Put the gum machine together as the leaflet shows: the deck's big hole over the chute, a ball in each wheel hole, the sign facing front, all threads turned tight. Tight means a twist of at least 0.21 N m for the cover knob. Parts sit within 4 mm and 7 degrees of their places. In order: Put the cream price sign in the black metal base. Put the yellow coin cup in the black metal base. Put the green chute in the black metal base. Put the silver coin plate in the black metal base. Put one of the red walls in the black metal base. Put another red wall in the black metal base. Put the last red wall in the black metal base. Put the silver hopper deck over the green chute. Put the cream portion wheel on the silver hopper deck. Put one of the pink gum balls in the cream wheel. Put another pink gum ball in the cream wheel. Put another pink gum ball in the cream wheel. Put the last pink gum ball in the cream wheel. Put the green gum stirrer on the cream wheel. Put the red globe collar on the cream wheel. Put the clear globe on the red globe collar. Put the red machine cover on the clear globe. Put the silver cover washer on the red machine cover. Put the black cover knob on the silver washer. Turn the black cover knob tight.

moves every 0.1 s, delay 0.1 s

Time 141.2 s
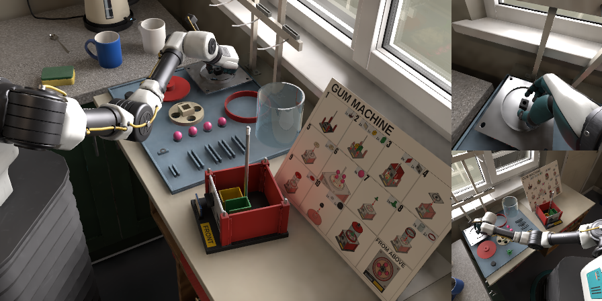C542 R493732605478588542589500546020t515522625i515571625m506543574r490540566l478539560e440703505

hold
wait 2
Rt500507500i500495500
hold
Ri500495500
Rt500505500i500494500
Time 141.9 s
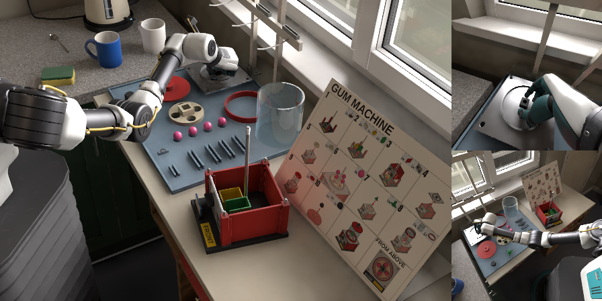C542 R493733605478588542589500546014t515527625i515568626m506543574r490540566l478539560e440703505

Rt499504500i500495500
Rt500504500i501494500
Rt500500499i501494500
Rt501506498i501493498r500500499l501500499
Rt501516495i502485494m500500497r500500497l501500498
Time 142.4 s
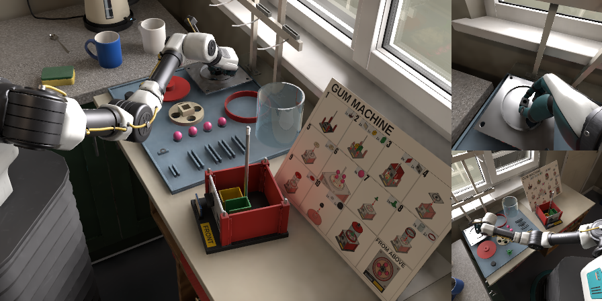C542 R493732605478588542589500546008t515530625i516562626m506543574r490540566l478539560e440703505

Rt503526491i504477490l501500497
Rt502527490i504476490m500500497r500500497
Rm500500497r500500497l501500497
Ri501476489m500500497r500500497
Rt502524491i500475489m500500497r500500497l500500498
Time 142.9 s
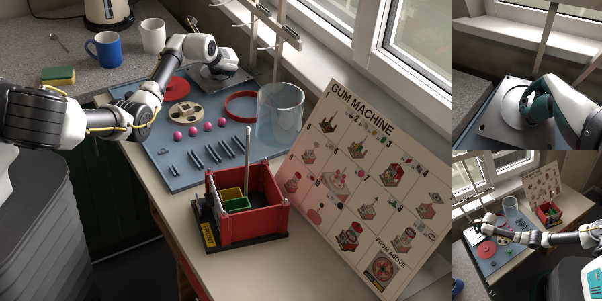C542 R493733605478588542589500546005t516533624i521561626m506544570r490540562l479539556e440703505

Rm500500497r500500497l500500498
R499496498
R498489498t506524491i505476490m500500497r500501497l500501498
R495480498
R488469496m500500497l500501498
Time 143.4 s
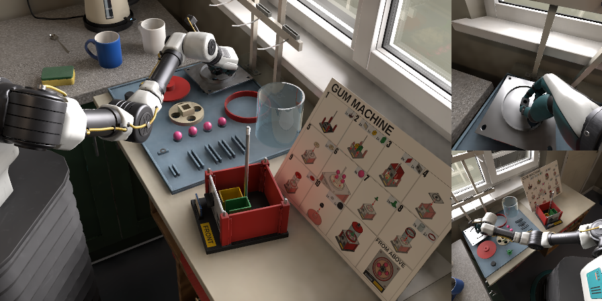C542 R493731605478588542589500546005t514533624i515561625m506544566r490540558l479540553e440703505

R480462493
R473456489m500501498r500501499l500501499
R470452487
R469449486
R471446485r499501499
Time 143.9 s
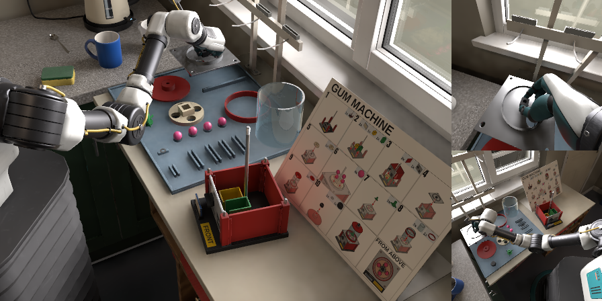C542 R480709600479588542589499546005t515532624i516561625m506545563r490541557l478541551e434705506

R474443484
R479442483500499500500
R488440483500498500500
R498440483
R513443484499498500500
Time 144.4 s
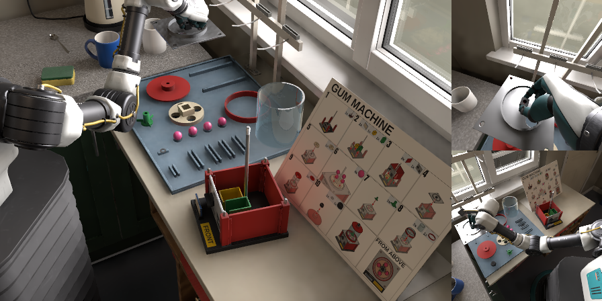C542 R472684593478588542588499547005t516532624i516561625m506545563r490542556l478541551e431700511

R526450485500498500500
R537466488500498500500
R539483492
R530501495500499500500
R518510498
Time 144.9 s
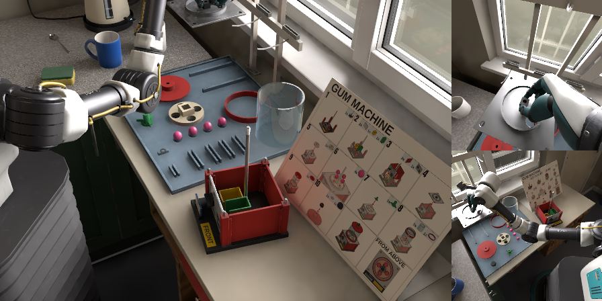C542 R487668588477588541587500550005t516532624i516561625m506545563r490542556l478541551e445687513

R506510499
hold
hold
hold
hold
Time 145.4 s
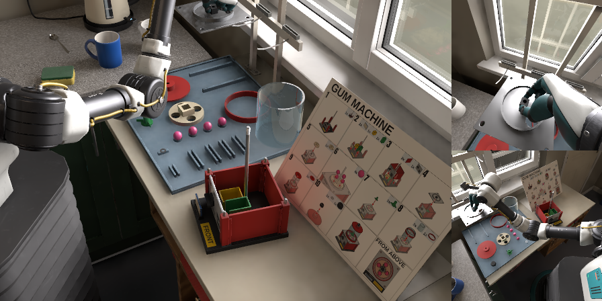C542 R491672588477588541587499550006t516532624i516561625m506545563r490542556l478541551e449688510

B499501497
B496505487
B491511473
B487517459
B484522446
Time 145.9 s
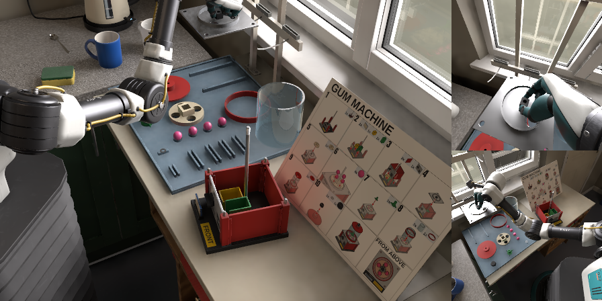C542 R495673579479588542589500545006t516532624i516561625m506545563r490542556l478541551e448688506

B481525437
B479528430
B478530426
B478531425
B479529428
